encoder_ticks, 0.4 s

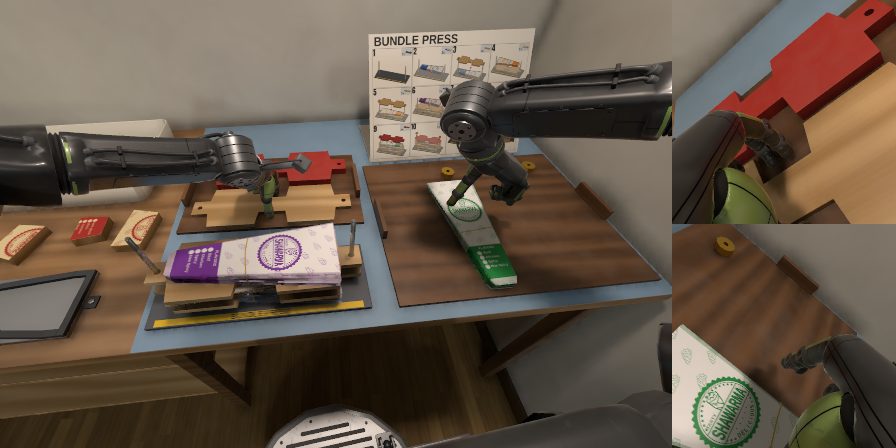R joints 120 50 -130 104 82 -98 141, 454 -373 89, 0 1 -100, -7 -100 -1, 96, tips 15 -12 123, 23 102 125, 6 106 125, -10 41 66, -21 39 59. L joints 100 19 -118 87 62 -52 79, 590 47 25, 1 0 -100, -99 10 -1, 59, tips 15 -10 125, 24 -84 126, 6 -83 125, -10 -40 66, -21 -39 59. Torso joints 308. Base. Head -10 49. Camera 100 -15 493, 64 -12 -76, -18 -98 0
3409,2612,566,3230,2982,929,3656,96,15,-12,123,23,102,125,6,106,125,-10,41,66,-21,39,59,3190,2264,707,3033,2748,1461,2942,59,15,-10,125,24,-84,126,6,-83,125,-10,-40,66,-21,-39,59,308,0,0,2048,1931,2608

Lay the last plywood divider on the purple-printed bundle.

3409,2611,566,3228,2982,930,3656,96,15,-12,123,24,106,124,6,106,125,-10,41,66,-21,39,59,3182,2262,706,3031,2739,1464,2948,58,15,-11,124,24,-84,126,6,-83,125,-10,-40,66,-22,-39,59,308,0,0,2048,1931,2608
